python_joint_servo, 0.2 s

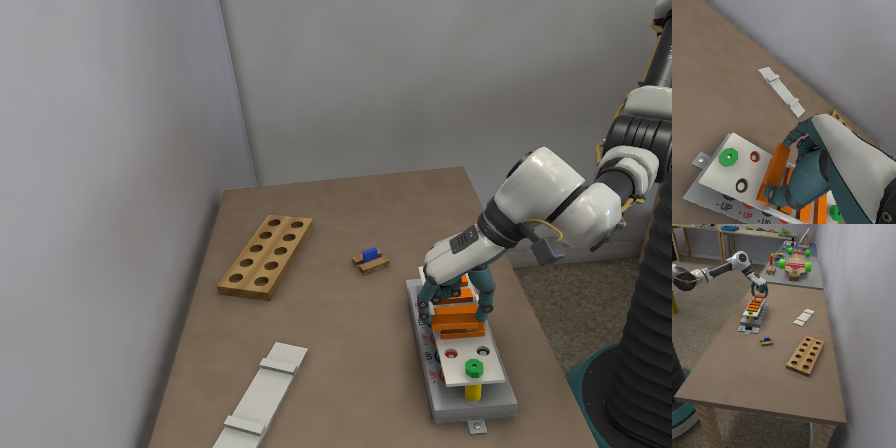R joints 46 -1 59 -30 -81 52, 641 -303 126, 0 0 -100, 60 -80 0, 39, tips 15 10 124, 15 84 125, 6 45 63, -10 43 56, -22 42 51. Torso joints 376. Base. Camera 1154 -41 667, -62 -56 -55, -62 78 -10
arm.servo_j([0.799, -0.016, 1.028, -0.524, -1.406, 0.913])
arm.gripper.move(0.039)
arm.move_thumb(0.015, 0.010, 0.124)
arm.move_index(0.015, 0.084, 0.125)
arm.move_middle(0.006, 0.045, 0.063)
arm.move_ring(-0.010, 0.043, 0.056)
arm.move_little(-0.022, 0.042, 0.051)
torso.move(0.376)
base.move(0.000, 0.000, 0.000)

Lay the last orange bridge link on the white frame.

arm.servo_j([0.809, -0.061, 0.980, -0.554, -1.366, 0.923])
arm.gripper.move(0.025)
arm.move_thumb(0.016, 0.028, 0.122)
arm.move_index(0.016, 0.066, 0.123)
arm.move_middle(0.007, 0.044, 0.063)
arm.move_ring(-0.011, 0.043, 0.056)
arm.move_little(-0.021, 0.041, 0.051)
